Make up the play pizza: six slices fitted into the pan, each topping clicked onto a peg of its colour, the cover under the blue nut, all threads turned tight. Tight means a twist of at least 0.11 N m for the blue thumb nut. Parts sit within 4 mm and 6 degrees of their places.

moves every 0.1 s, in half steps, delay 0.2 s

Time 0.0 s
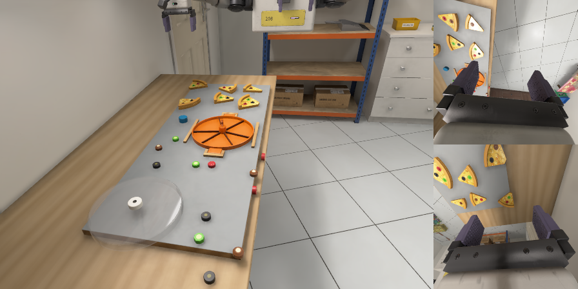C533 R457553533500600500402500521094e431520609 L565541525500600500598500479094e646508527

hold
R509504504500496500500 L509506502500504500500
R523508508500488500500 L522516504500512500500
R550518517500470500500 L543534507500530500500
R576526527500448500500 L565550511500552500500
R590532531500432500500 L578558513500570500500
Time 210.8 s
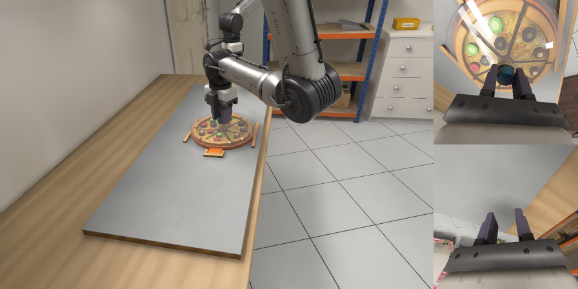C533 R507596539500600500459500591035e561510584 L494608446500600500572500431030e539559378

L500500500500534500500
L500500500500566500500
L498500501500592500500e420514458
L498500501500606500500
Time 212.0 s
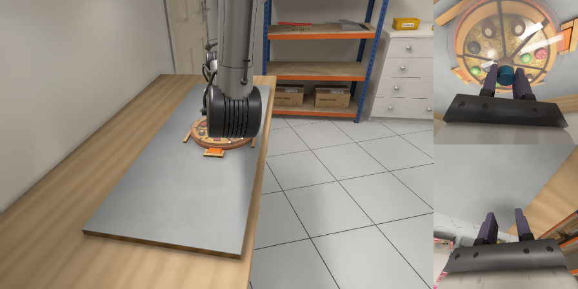C533 R507596539500600500459500591035e561510584 L494608446500600500415500447031e493560364

L499500502500616500500
L498500501501616502500
L501500502501616502500
L501500502500614500500
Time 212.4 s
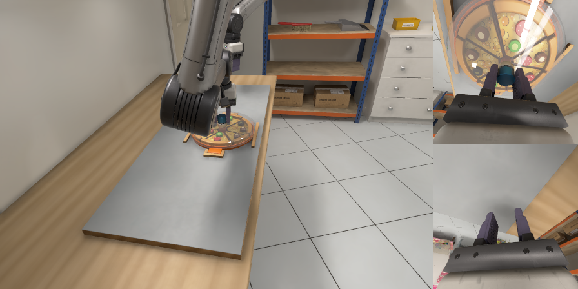C533 R507596539500600500459500591035e561510584 L493608446500600500404500530031e474555367

L501500502500614500500
L501500502500614500500
L500500500500616500500
L500500500502614499500
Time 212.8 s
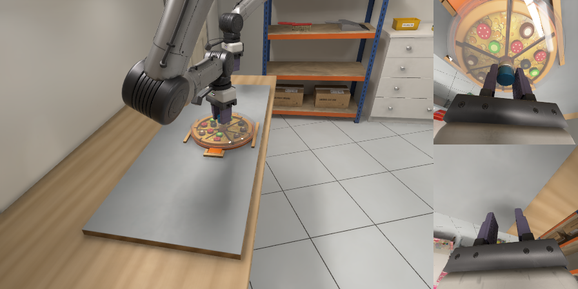C533 R507596539500600500459500591035e561510584 L493608446500600500459500591031e459548374

L500500500500614500500e433456552
L500500500500614500500
L500500500500614500500
L502500499500614500500
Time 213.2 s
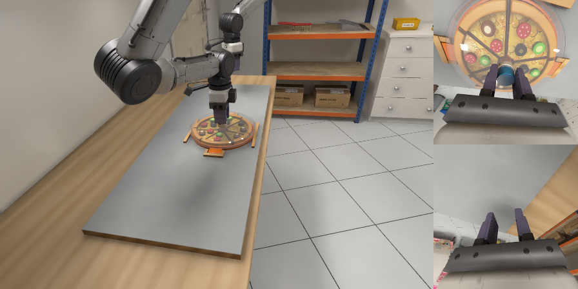C533 R507596539500600500459500591035e561510584 L493608446500600500533500595031e448542381

L500500500500616500500
L500500500500614500500e471462552
L500500500500614500500e487480527
L502500499500616500500e485474537
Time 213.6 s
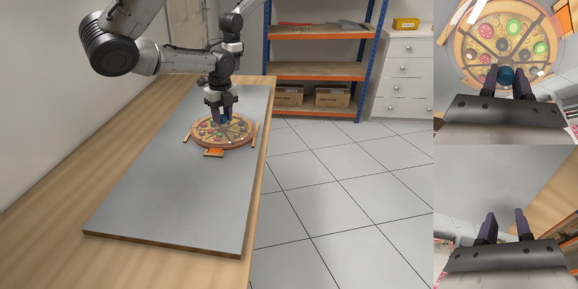C533 R507596539500600500459500591035e561510584 L493608446500600500596501527031e436529398

L502500499500616500500
L501500502500612500500
L501500502500600500500e486450577
L501500502500582500510e493454572
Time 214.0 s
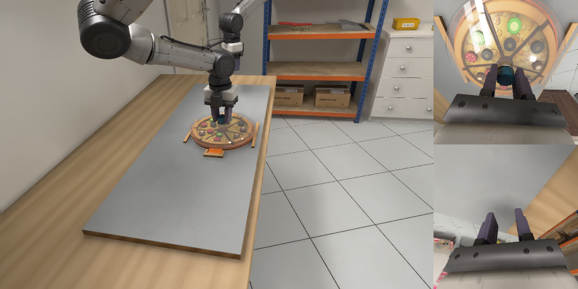C533 R507596539500600500459500591035e561510584 L494608446500600500589500454031e433524406

L500500500500548500507
hold
hold
L500498500500500500500
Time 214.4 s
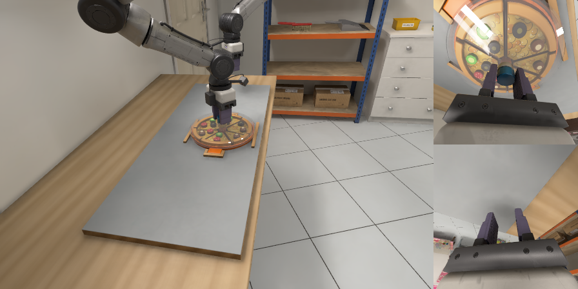C533 R507596539500600500459500591035e561510584 L493608446500600500548500412040e432515420

hold
hold
hold
hold
